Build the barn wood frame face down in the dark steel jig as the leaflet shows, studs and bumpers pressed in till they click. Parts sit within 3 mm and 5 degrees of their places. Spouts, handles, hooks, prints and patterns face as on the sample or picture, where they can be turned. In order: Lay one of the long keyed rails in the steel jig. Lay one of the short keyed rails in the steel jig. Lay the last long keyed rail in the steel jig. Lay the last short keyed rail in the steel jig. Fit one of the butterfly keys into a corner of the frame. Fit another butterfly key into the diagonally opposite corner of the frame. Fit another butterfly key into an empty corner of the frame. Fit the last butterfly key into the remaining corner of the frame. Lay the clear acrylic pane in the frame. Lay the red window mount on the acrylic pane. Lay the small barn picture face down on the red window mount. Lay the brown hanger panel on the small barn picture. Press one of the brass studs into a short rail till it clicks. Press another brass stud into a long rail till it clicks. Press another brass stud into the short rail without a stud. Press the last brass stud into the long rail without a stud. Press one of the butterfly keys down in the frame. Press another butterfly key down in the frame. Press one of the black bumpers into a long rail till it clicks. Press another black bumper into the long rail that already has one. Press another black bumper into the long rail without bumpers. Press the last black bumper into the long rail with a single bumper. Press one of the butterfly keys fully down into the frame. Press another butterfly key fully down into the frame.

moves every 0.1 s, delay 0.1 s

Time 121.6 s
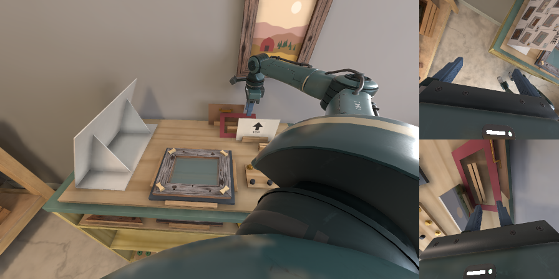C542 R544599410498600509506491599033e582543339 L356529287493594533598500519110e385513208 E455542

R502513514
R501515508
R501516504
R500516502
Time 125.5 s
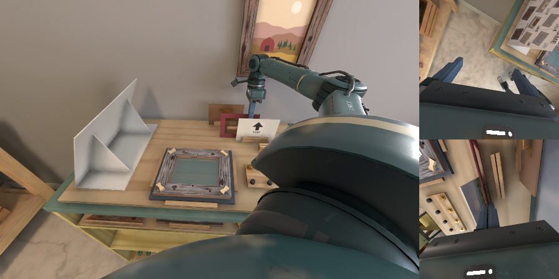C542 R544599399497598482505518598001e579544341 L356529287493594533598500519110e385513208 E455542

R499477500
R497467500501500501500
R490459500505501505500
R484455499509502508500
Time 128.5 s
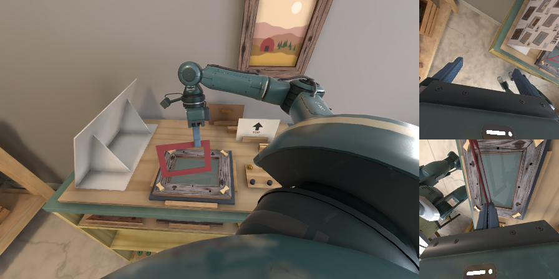C542 R490589345504595469484531594001e562549348 L356529287493594533598500519110e385513208 E455542

R510503501496501500500
R513505500495500499500
R513507500495500499500
R509509500
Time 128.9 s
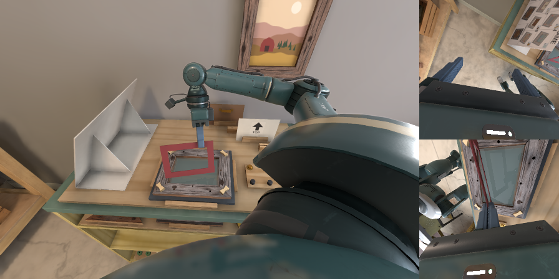C542 R494591345504593464485536592001e564549347 L356529287493594533598500519110e385513208 E455542

R504510499
R501508495500503500500
R502504492500506500500
R502501490500508500500
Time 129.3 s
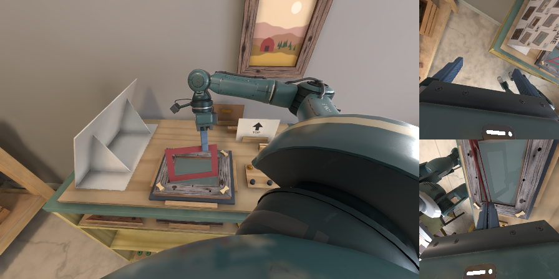C542 R496594344504592462487538591001e567550346 L356529287493594533598500519110e385513208 E455542

R502500490499508500500
R502500491499508500500
R502500491500507500500
R502500493500506500500
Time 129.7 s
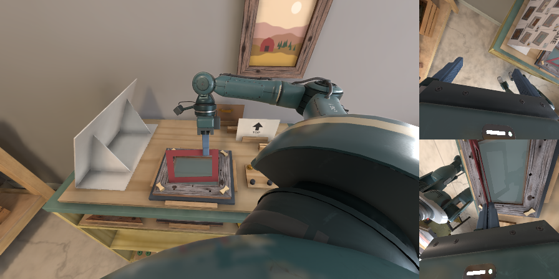C542 R497595340500592461498539592001e571549345 L356529287493594533598500519110e385513208 E455542

R502500495500504500500
R501500497500502500500
hold
hold
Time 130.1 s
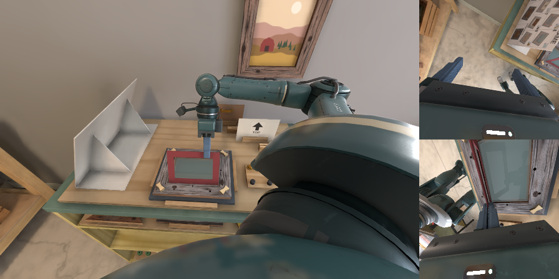C542 R498595337497592461504539592001e574548344 L356529287493594533598500519110e385513208 E455542

R500500500500500500523
hold
hold
hold
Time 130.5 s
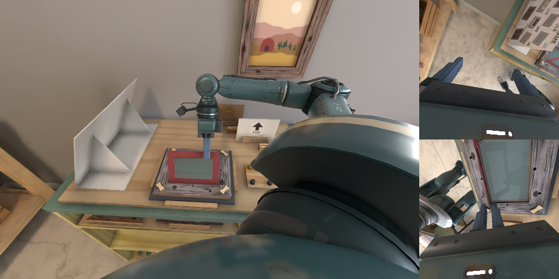C542 R498595337497592461504539592016e574548344 L356529287493594533598500519110e385513208 E455542

hold
hold
R500501501500500500522
R500504504
R500508508
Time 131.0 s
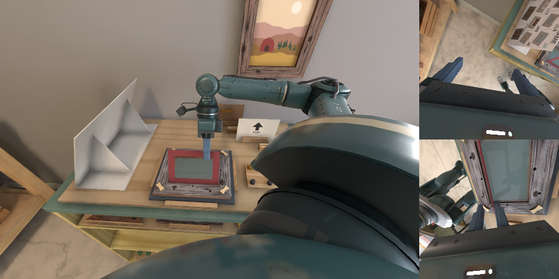C542 R498595338497592461504539592027e574548344 L356529287493594533598500519110e385513208 E455542

R501514515
R501520519
R501523518
R501523516
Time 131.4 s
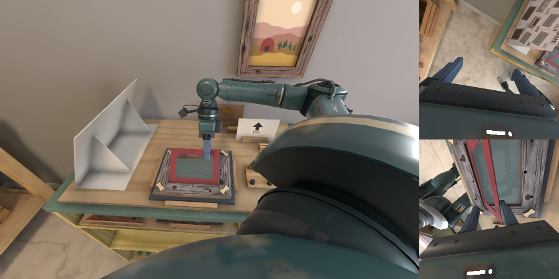C542 R498601343497592461504539592046e572549344 L356529287493594533598500519110e385513208 E455542

R501520513
R501517509
R500516507
R500515506e497502501
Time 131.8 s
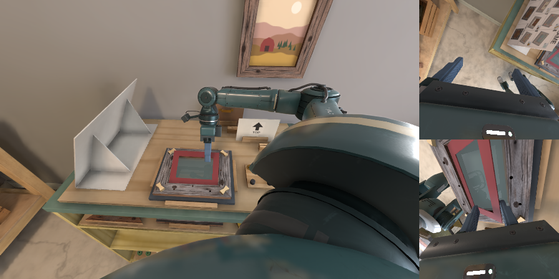C542 R498610349497592461504539592046e571552344 L356529287493594533598500519110e385513208 E455542

R500509506e498499501
R500503506
R500500507
R500498506
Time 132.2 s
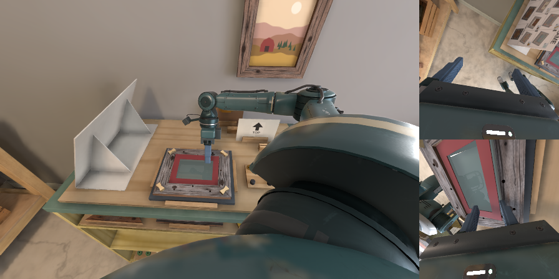C542 R498614352497592461504539592046e569553345 L356529287493594533598500519110e385513208 E455542

R500490504
R500484501
R501483500
R501487500
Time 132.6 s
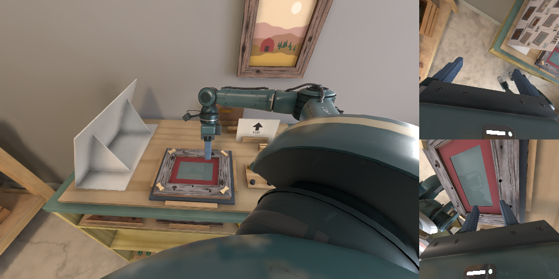C542 R498610354497592462504539592046e569552345 L356529287493594533598500519110e385513208 E455542

R500493500
hold
hold
R500500500
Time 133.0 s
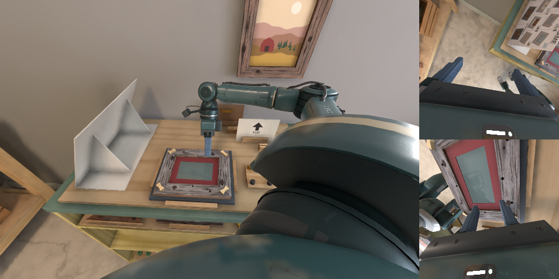C542 R498607354497592461504539592046e570551345 L356529287493594533598500519110e385513208 E455542

R500499500
R500495500
R501490501500500500470
R507484505502500500500
R515480510503500500500
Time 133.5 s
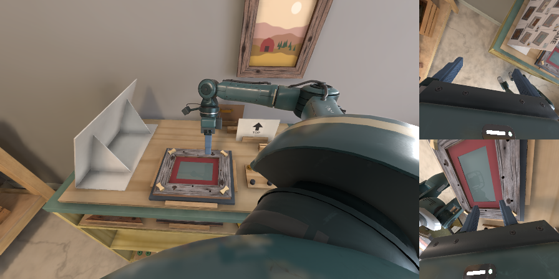C542 R499604354497592462504538592040e570550345 L356529287493594533598500519110e385513208 E455542

R526482517505500500500
R535486523507500500500
R540489526508500499500
R540490526508500499500
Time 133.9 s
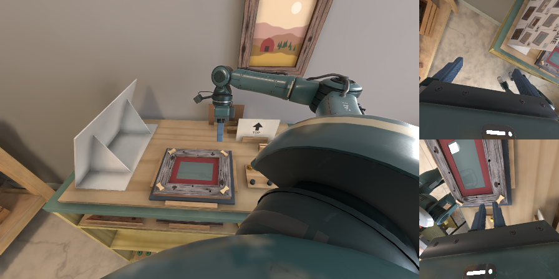C542 R511596362497595470504530595016e577546342 L356529287493594533598500519110e385513208 E455542

R540491527508500499500
R541491527509500499500
R541491527509500499500
R540491527508500500500
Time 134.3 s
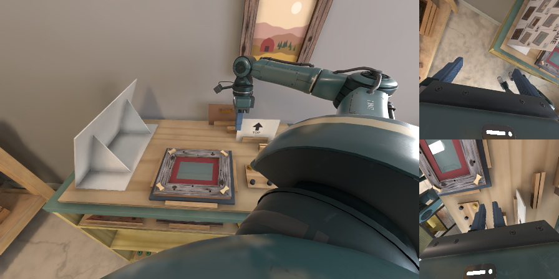C542 R529592374497598483505517598016e587540335 L356529287493594533598500519110e385513208 E455542

R540491527508500500500
R539492526508500499500
R534495522507500499500
R528499518506500499500e508497492
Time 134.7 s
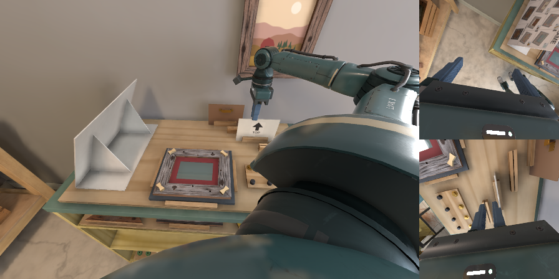C542 R546589386498600495505505600016e593535330 L356529287493594533598500519110e385513208 E455542

R516505511504500499500e504501496
R506507505
R501506501
hold
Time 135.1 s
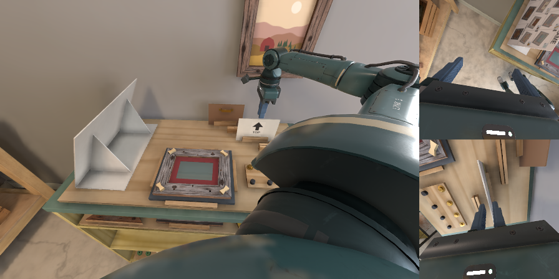C542 R552591390498600499505501600016e595535327 L356529287493594533598500519110e385513208 E455542

hold
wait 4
R499504500
R499508500
R499512500
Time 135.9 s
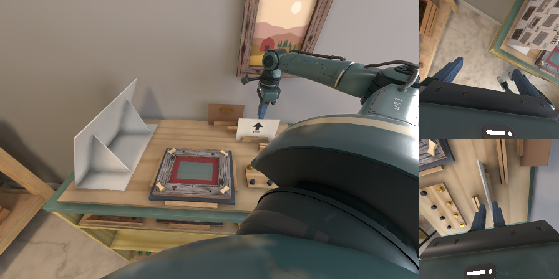C542 R552592390498600499505501600016e595535328 L356529287493594533598500519110e385513208 E455542

R499514500
R500513500
R500510500
R500505500
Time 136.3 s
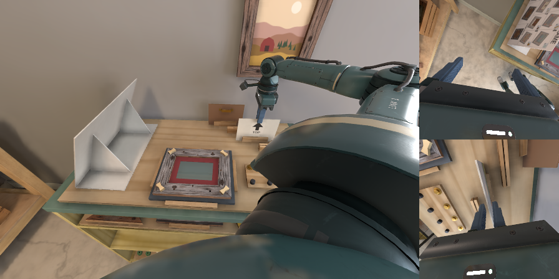C542 R551597390498600499505501600016e595535328 L356529287493594533598500519110e385513208 E455542

hold
hold
R500500500500500501484
hold
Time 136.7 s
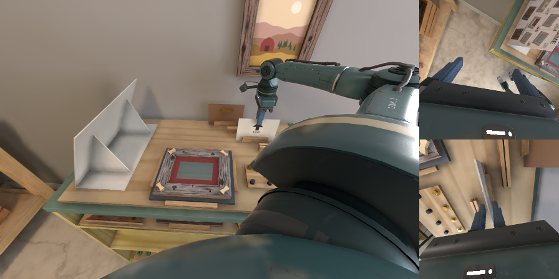C542 R551598390498600499505501600016e595535328 L356529287493594533598500519110e385513208 E455542

hold
hold
hold
hold
R500494500
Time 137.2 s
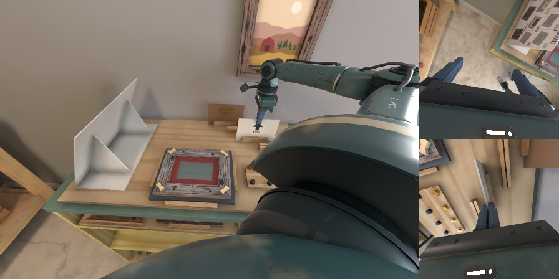C542 R551599390497600499505501600002e595535328 L356529287493594533598500519110e385513208 E455542

R500488500
R499478499
R495471496
R482473488498499499500
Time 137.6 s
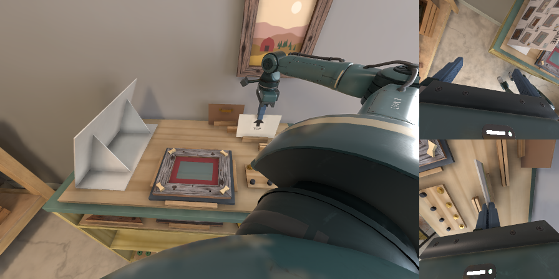C542 R551591390497600500505501600002e595535327 L356529287493594533598500519110e385513208 E455542

R468480480496497499500
R459490476495497500500
R457498474494497500500
R457502473494496500500
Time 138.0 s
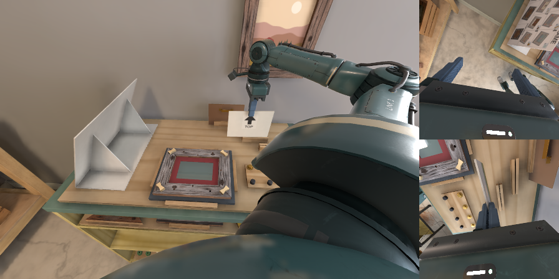C542 R537584381499600494501506600002e592536330 L356529287493594533598500519110e385513208 E455542

R457503473494496500500
R457502473494497500500
R457502473495497500500
R457502474495496500500e475508517
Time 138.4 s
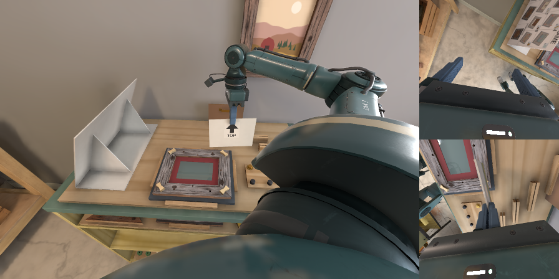C542 R518585368500599485496515599002e584541338 L356529287493594533598500519110e385513208 E455542

R456503473494496500500e471508517
R457502473494497500500
R457503473494497500500
R457502474495497501500
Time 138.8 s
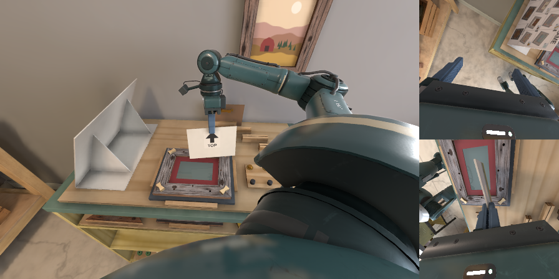C542 R500586356502597477490523597002e571545345 L356529287493594533598500519110e385513208 E455542

R458502474495497501500
R463503476495497500500
R469505480496497500500
R481506488
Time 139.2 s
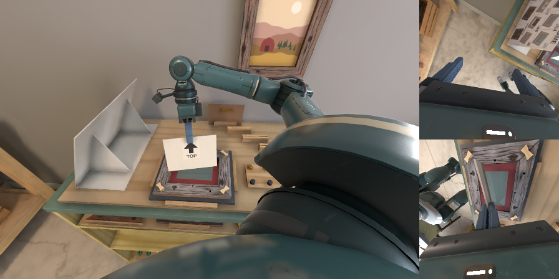C542 R482587345503595470486530594002e556550350 L356529287493594533598500519110e385513208 E455542

R491507495499499500500
R497505499
R500502500
hold
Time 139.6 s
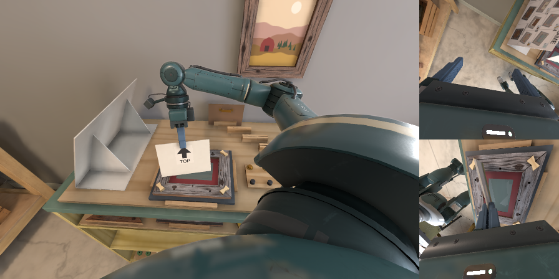C542 R478589343504595469484532594002e550552351 L356529287493594533598500519110e385513208 E455542

hold
R500500500
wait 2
R504501500498500500500
R509503500497500500500
R513505500496500499500
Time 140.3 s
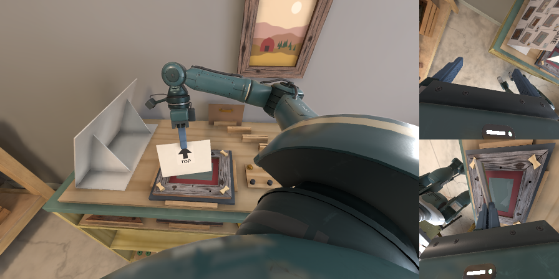C542 R480589343504594467484533593002e551552351 L356529287493594533598500519110e385513208 E455542

R514507499495500499500
R510509499
R504510499499501500500
R502507496499504500500
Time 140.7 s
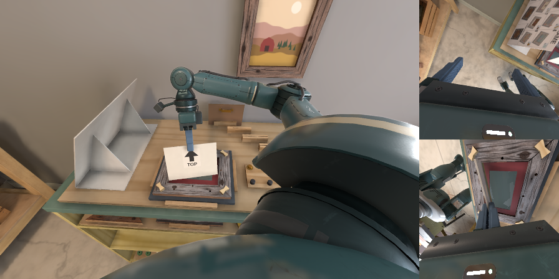C542 R484593343504592462485538591002e555553349 L356529287493594533598500519110e385513208 E455542

R503504493500508500500
R503501492500511500500
R503500491500511500500
R502500492500509500500
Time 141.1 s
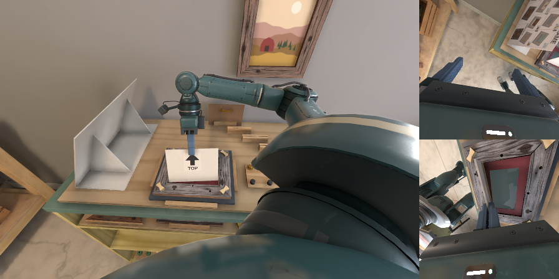C542 R486594340500592461497538592002e559553348 L356529287493594533598500519110e385513208 E455542

R502500495499506500500
R501501497499503500500
hold
hold
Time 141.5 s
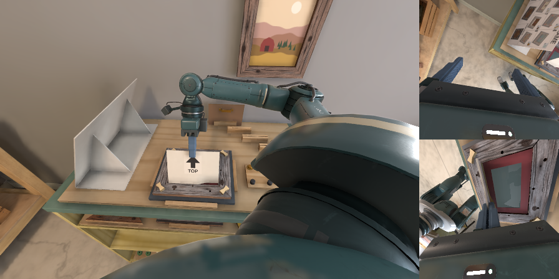C542 R486594338497592461504539592002e562553347 L356529287493594533598500519110e385513208 E455542

hold
R500500500501500500522
hold
hold
hold
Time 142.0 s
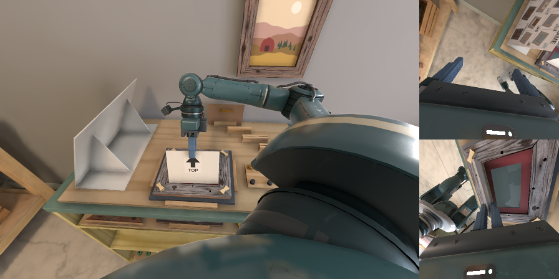C542 R486594338497592462504538592014e562553347 L356529287493594533598500519110e385513208 E455542

hold
hold
R500502503500500500522
R500505507
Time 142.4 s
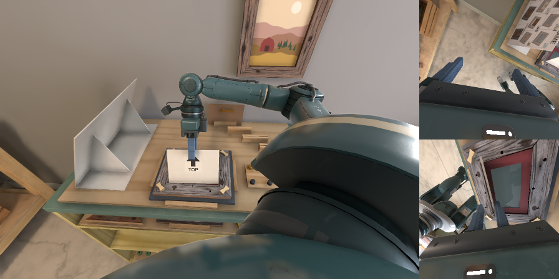C542 R486594338497592462504538592024e562552347 L356529287493594533598500519110e385513208 E455542

R501511512
R501518517
R501523519
R501523517
